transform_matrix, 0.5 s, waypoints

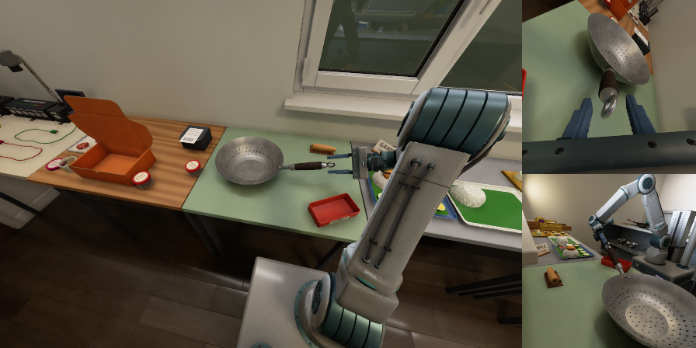R 514 1 152, 11 91 -40, 67 23 71, 44. Base. Camera 0 166 635, 64 14 -75, 21 -98 0
matrix: -0.734 0.670 0.112 0.514 0.349 0.231 0.908 0.001 0.582 0.706 -0.403 0.152; gripper: 0.044
base: 0.000 0.000 0.000

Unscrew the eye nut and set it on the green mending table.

matrix: -0.737 0.667 0.111 0.513 0.347 0.233 0.908 0.000 0.580 0.708 -0.403 0.153; gripper: 0.007
